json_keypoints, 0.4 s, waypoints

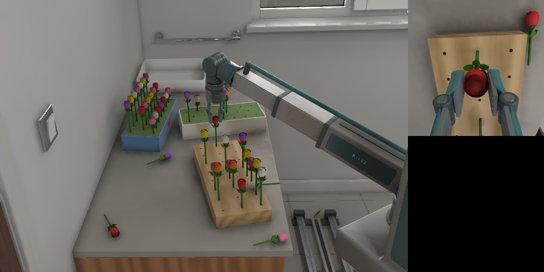R 775 254 175, 8 -3 -100, -34 -94 0, 25. Base. Camera -567 1048 983, 76 -42 -49, -50 -87 -3
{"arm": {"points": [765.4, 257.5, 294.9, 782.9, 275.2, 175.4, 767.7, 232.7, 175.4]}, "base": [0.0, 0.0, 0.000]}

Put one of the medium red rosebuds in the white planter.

{"arm": {"points": [815.3, 240.2, 352.5, 832.5, 256.7, 232.9, 818.0, 216.4, 232.9]}}
